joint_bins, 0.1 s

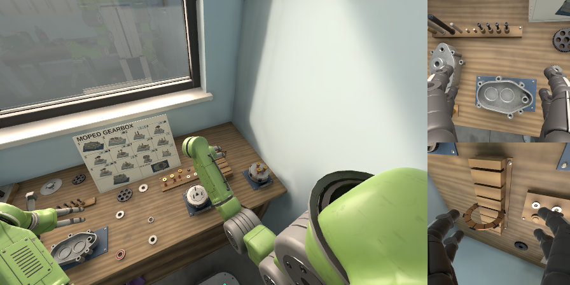R joints -9 -2 41 77 113 121 45, 579 -230 119, 33 -38 -86, -1 91 -40, 114, tips 18 -65 147, 18 65 147, -18 64 147, -18 -65 147. L joints 26 -27 80 65 146 112 -152, 512 393 165, 40 14 -91, 3 -99 -15, 126, tips 18 74 147, 18 -74 147, -18 -74 147, -18 74 147. Torso joints 786. Base. Camera 107 -32 774, 64 -28 -72, -41 -91 0

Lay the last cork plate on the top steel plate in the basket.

130 131 123 127 130 117 132 231 128 128 128 128 128 128 128 128 128 128 128 128 128 128 128 128 128 128 128 255 128 128 128 128 128 128 128 128 128 128 128 128 128 128 128 128
